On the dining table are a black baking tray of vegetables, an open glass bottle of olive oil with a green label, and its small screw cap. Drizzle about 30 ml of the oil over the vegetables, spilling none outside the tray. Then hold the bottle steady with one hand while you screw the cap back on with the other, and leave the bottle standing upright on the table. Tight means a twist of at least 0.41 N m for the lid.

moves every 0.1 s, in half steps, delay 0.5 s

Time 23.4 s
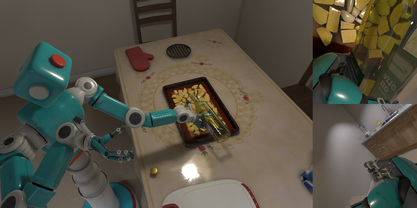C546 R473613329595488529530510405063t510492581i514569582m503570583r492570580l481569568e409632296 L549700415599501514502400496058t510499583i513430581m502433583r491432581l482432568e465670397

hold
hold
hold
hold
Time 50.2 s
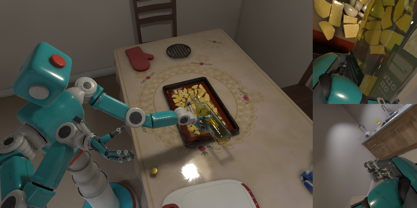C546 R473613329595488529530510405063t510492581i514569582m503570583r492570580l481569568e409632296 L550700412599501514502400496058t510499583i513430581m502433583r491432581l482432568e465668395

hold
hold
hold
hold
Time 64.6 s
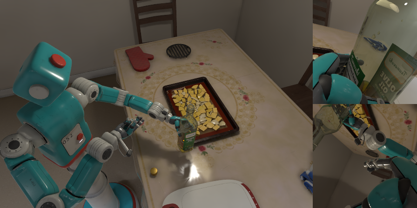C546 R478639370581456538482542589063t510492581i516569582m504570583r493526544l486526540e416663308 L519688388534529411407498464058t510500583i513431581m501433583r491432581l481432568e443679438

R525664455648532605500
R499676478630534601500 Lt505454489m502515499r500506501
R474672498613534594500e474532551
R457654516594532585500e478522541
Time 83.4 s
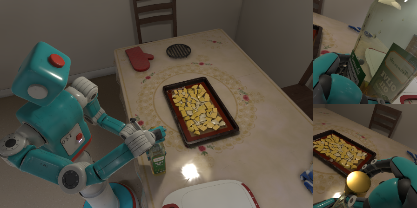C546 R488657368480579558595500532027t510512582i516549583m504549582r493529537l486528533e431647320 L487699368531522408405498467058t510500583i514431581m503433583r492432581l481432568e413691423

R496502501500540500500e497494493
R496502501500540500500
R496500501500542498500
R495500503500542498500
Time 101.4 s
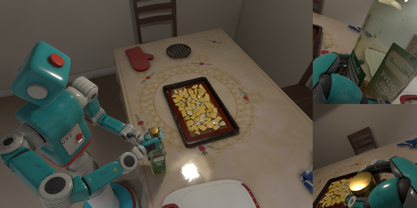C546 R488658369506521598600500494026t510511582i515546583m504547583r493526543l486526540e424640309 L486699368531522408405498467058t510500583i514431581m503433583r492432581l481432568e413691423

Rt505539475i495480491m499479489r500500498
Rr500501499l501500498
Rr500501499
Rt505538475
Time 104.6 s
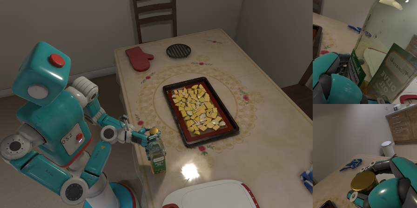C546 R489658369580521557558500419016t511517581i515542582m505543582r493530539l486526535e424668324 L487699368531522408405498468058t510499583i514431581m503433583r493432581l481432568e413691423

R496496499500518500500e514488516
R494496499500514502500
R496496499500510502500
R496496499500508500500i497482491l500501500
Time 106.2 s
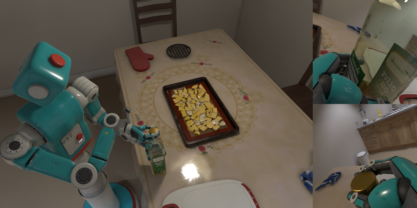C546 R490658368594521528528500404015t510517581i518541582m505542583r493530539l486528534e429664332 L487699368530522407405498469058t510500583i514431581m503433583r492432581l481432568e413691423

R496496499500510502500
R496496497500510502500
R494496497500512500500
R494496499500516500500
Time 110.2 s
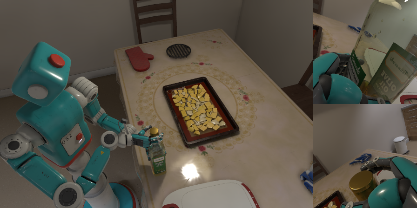C546 R489658369564521574575500434046t510503582i516559582m504559583r493527543l486526539e422662314 L487699368531522408405499468058t511499583i514431581m503433583r492432581l481432568e413691423

Rt500504500i500494500m500495500
Rt500503500i500495500m500495500
Rt500504500i500495500m500495500
Ri500495500m500495500
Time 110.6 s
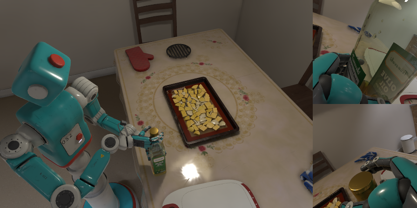C546 R489658369562521576577500437044t510504582i516557582m504558583r493527543l486526539e422662313 L487699368531522408405499468058t510499583i514431581m503433583r492432581l481432568e413691423

Rt500504500i500495500m500495500
Rt500505500i500496500m500495500
Ri500495500m500495500
Rt500505500i500501500m500499500
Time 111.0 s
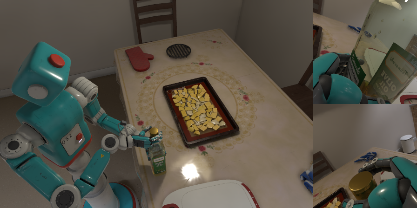C546 R489658369562521576577500437033t510508582i516550583m504551583r493527543l486526539e422662313 L487699368531522408405499468058t510499583i514431581m503433583r492432581l481432568e413691423

Rt501512498i499495499m500494498
Rt503528489i498486495m500486494r500500499l500500499
Rt505538477i497478490m499479488r500500498l501500498
Rt505538476i497478490m498479488r500500498
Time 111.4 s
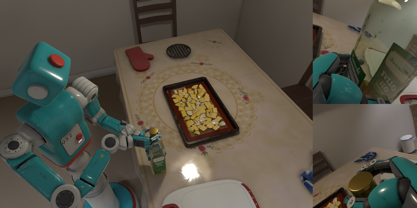C546 R489658369562521576577500437025t510512582i516546583m504547583r493527543l486526539e422662313 L487699368531522408405499468058t510499583i514431581m503433583r492432581l481432568e413691423

Rt505537476i497478490m498478488r500500499l501500498
Rr500501499
Rl500500498
Rr500500499
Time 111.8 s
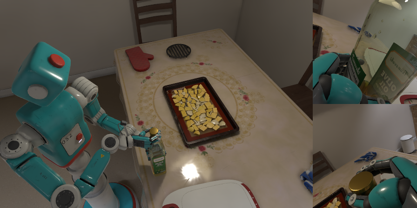C546 R489658369562521576577500437017t511517582i516543582m505545582r493528541l486526538e422662314 L487699368531522408405499468058t510499583i514431581m503433583r492432581l481432568e413691423

hold
hold
R496498499500504502500
R496498499500510502500
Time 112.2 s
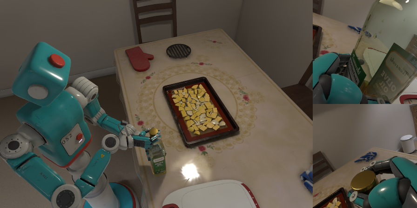C546 R489658369562521576577500437015t511518581i515542582m504543582r493530539l486526536e422662314 L487699368531522408405499468058t510500583i514431581m503433583r492432581l481432568e413691423

R494498499500514500500t503535477l500501499
R494498499500518500500
R496498499500520502500
R496496499500520502500
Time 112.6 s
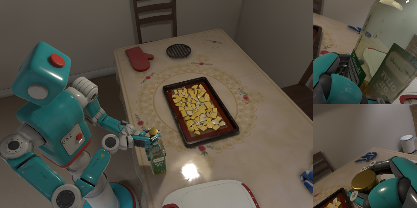C546 R489658369562521576577500436015t511518581i515542582m504543582r493530539l486526535e422662314 L487699368531522408405499468058t510500583i514431581m503433583r492432581l481432568e413691423

R496496499500520500500
R494496499500522500500i497481491m499482488l500501499
R494496499500520500500
R496498499500514500500
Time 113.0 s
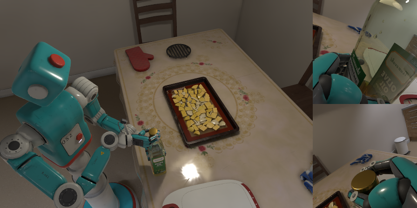C546 R489659369571521567569500428014t511518581i515541582m504542582r493530539l486527534e423664317 L487699368531522408405499468058t510500583i514431581m503433583r492432581l481432568e413691423

R496498497500510500500
R496498497500508500500i496483492e505494505
R496498497502508500500
R496498499502510500500
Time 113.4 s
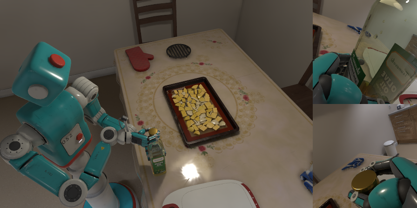C546 R489658369578521559560500420013t510518581i516541582m504541582r493530539l486527534e424666321 L486699368531522407405498468058t509500583i514431581m503433583r492432581l481432568e413691423

R496498499500510500500
R496498499500510500500
R496498499500510500500
R496498499500510500500 L498500502t507451487i498524502m499515499
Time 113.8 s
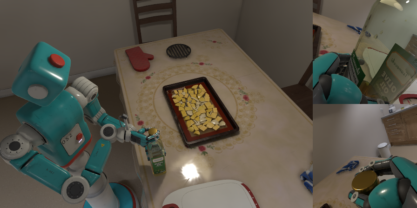C546 R489658369581521555556499417013t510518581i516540582m504541582r493530539l486528533e425665322 L486699368530522407405498469058t509500583i514432581m503433583r492432581l481432568e414691423

R496498499500508500500
R496498499502508500500
R496498499502510500500
R496498499502510500500
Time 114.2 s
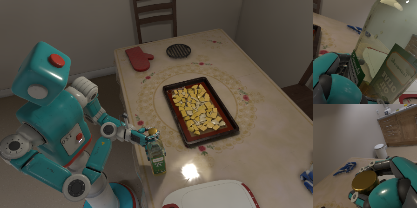C546 R489658369584521550552500414013t510518581i516540582m504541583r493530539l486528533e425666324 L487699368530522407405498469058t509500583i514432581m503433583r492432581l481432568e414691423

R496498499500496500500
hold
hold
hold
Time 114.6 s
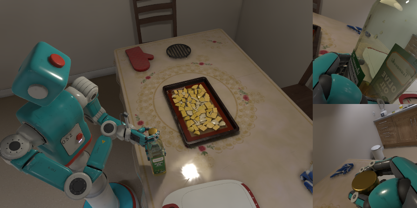C546 R489658369586521547548500412013t510517581i516540582m504541583r493530539l486528533e426666326 L486699368530522407405498469058t509500583i514431581m503433583r492432581l481432568e414691424

hold
hold
hold
hold
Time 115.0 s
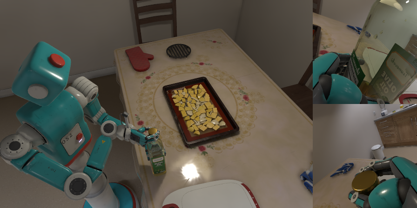C546 R489658369584522549550500413013t510517581i516540582m504541583r493530539l486528533e426666325 L486699368530522407405499469058t509500583i514431581m503433583r492432581l481432568e414691423

Rm499482487
Lt508451487i497524502
hold
hold
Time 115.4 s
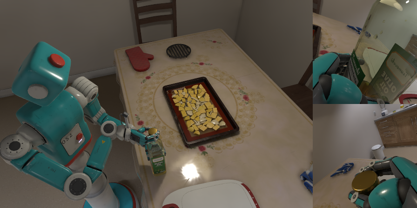C546 R489658369585522549550500413013t510517581i516540582m504541583r493530539l486528533e426666325 L486699368530522407405499469058t509500583i514431581m503433583r492432581l481432568e413691423

hold
hold
hold
R496498499
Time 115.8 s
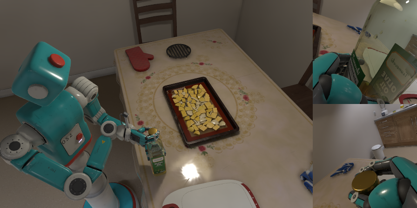C546 R489658369585522549550500413013t510517581i516540582m505540583r493530539l486528533e426666325 L486699368530522407405499469058t510500583i514431581m503433583r492432581l481432568e413691423

hold
hold
R496498499500510498500e505496507
R498498500500516498500
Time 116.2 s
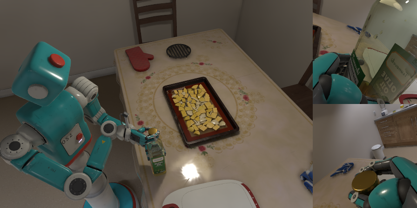C546 R489658369584522549550500413013t510517581i516540582m505540583r493530539l486528533e426666325 L486699368530522407405499469058t510500583i514431581m503433583r492432581l481432568e413691423

R498498500502518498500e512490516
R498498500502520498500
R498498500502522498500
R498498500502522498500e510496526
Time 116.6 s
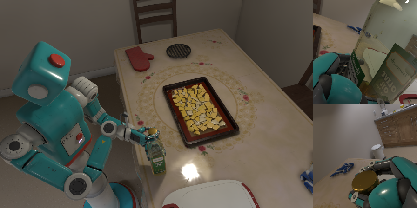C546 R489658369585522547549499413013t510517581i516540582m505540583r493530539l486528533e426666325 L486699368530522407405499469058t510500583i514431581m503433583r492432581l481432568e413691423

R498498500500518498500
R496498499500512498500
R496498499502508500500t506536478m498483486
R496498499502508500500
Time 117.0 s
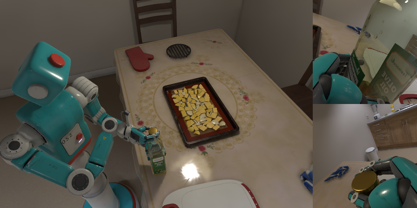C546 R490658369590522538539499408013t510517581i516539582m505540583r493530539l486528533e428664329 L487699368530522407405499469058t510500583i514431581m503433583r492432581l481432568e414691424

R496496499502508498500
R496496499502508498500 L498502500
hold
hold
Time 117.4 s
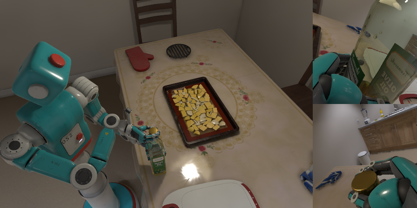C546 R490659369593522530531499405012t510517581i516539581m505540583r493530539l486528533e429664331 L487699368530522407405499469058t510500583i514431581m503433583r492432581l481432568e414691424

Rt504530486i497488495m499486490r500499500
Rt501511497i499496499m500495497r500499500
Rt500499500i500501500m500501500r500500501 Lr499504501
Rt500497500i501502500m500503500r501500500
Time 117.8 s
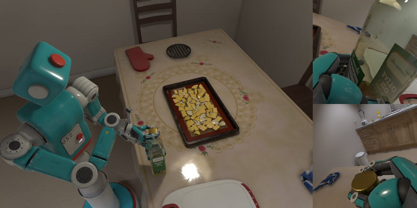C546 R490659368594522527528499404012t510517581i516539581m504540583r493531539l486528533e429664332 L487699368530522407405499469058t510500583i514431581m503433583r492432581l481432568e414691424

Rt500496500i501504500m500505500r501500500
R496498499t500488500i501515500m499517499r500498501l500499502
R496498499500502500500t500487500i500517500m499518498r500496503
Rt500494501i499511500m499512499r500497503l500499504
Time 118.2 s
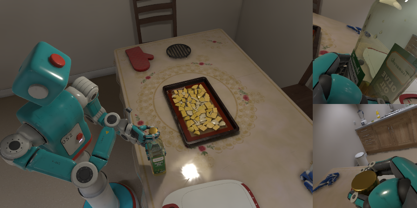C546 R490659368594522527528499404015t510516581i516541582m505540583r492531539l486528533e429664333 L487699368530522407405499469058t510500583i514431581m503433583r492432581l481432568e414691424

Ri499503500m500502500l500499502
Rt500503500i499499500r500498503l501499502 Lt505452488i499525503
R498500500500498500500t500502500m500497500l501499502
R498500500500492500500r500498503
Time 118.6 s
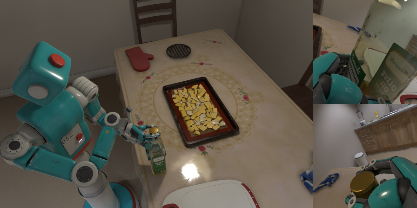C546 R490658368594521526526500404041t510504582i517555583m504556583r493529541l486527535e429664333 L487699368531522408405499468058t511500583i513431581m502433583r492432581l481432568e413691423

R496498497500484500500m500499500l500500501 Lt504453488i499527503
R496498497500474502500r501500501
R496498497499468504500r501501500e492486456
R496498497499466504500l500500501
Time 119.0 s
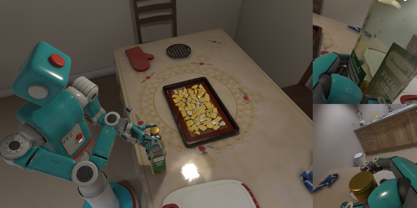C546 R490658368594521526526500403044t510504582i516558582m504558583r493526544l486526537e429664333 L487699368531522408405499468058t512499583i513429581m502433583r492432581l481432568e413691423

R496496499497466506500r500501499 Lt503453488
R496496499497466506500 L496500499
R496496497495466503500e488482460
R496498497495466503500
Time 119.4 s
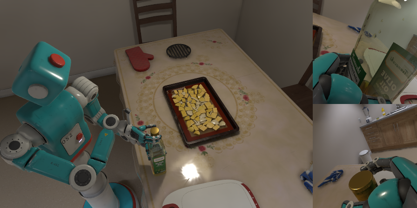C546 R490658369590522538539500408042t510505582i516557582m504557582r494525545l486525539e428663327 L487699368531522408405499468059t512499583i514429581m502433583r492432581l481432568e413691423

R496498497495466503500
R496498499497470504500
R496496499498478502500r499500499
R496498499500488500500
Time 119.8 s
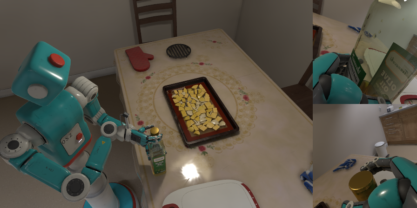C546 R489658369575527561563500422042t510505582i516557582m504557582r494526544l486525540e425660319 L487699368531522408405499468059t511499583i514429581m502433583r492432581l481432568e413691423

R496498499500496500500 Lt503453488i499527503r500504500
hold
R498498500t500505500i500494500m500495500
Lr500506501
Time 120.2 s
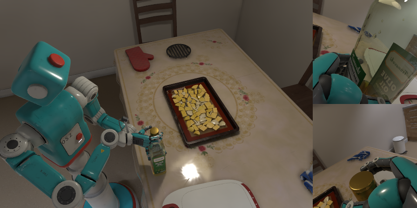C546 R488658369560530574578500437042t510505582i516557582m504557582r494526544l486525540e423657313 L487699368531522408405499468059t511499583i514429581m502433583r492432581l481432568e413691423

Rt500505500i500495500m500495500
Rt500504500i500495500m500495500
Rt500504500i500495500m500495500
Rt500504500i500496500m500495500
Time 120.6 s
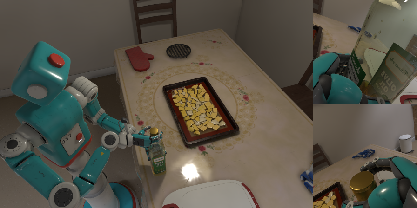C546 R488658369559530575579500438042t510505582i516557582m504557583r493526543l486525540e423657312 L487699368531522408405499468059t510499583i514429581m502433583r492432580l481432568e413691423

Rt500504500i500496500m500501500
Rt500499500i500496500
Rt501508498m500495498
Rt502525491i498489496m500486495r500501499l500500499
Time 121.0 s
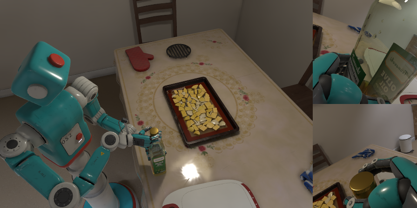C546 R488658369559530575579500438028t510511582i516549582m504550583r493526543l486525540e423657312 L487699368531522408405498468059t510499583i514429581m502433583r492432580l481432568e413691423

Rt505537480i497481492m499480491r500500498l501500498
Rt505538477i497479491m499478490
Rt505537476m501478489r500500498l501500498
hold
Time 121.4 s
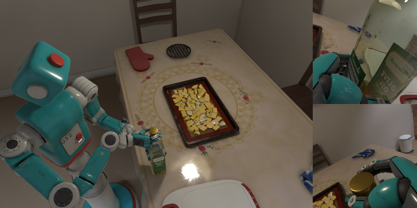C546 R488658369559530575579500438025t510513582i516547583m504549583r493526543l486525540e423657312 L487699368531522408405499467059t510499583i514429581m502433583r492432580l481432568e413691423

Ri495483493m500481490r500501499l500500498
Ri493484493r500501499
hold
Ri500481491m502480489l500501499
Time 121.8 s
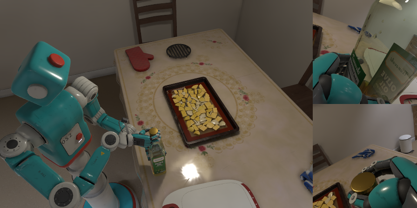C546 R488658369559530575579500438018t511517582i518542582m504546582r493528540l486525537e423657312 L486699368531522408405499468059t510499583i514429581m502433583r492432580l481432568e413691423

R496500499502506502500
R496500499502514502500
R496500499500522500500
R498500502500528500500e513506522
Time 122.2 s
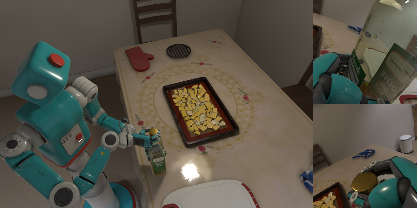C546 R488658369559530575579499439017t510517581i514543582m501546582r493530539l486525536e423657312 L487699368531522408405499468059t510499583i514429581m502433583r492432580l481432568e413691423

R498500502502530500500
R498502502502530500500
R496502501502530500500t504536476i499483492l500501499
R496502501502526500500
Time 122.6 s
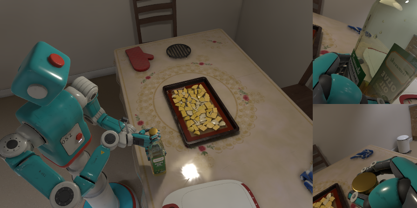C546 R488658369563531571575500434017t510517581i514543582m503545582r493530539l486526535e424658314 L486699368531522408405499468059t510499583i514430581m502433583r492432580l481432568e413691423

R498500500502520500500i498485492
R498500500502514498500i495487494
R498500500502512498500
R498500502502510500500 Lt505452488m500515499
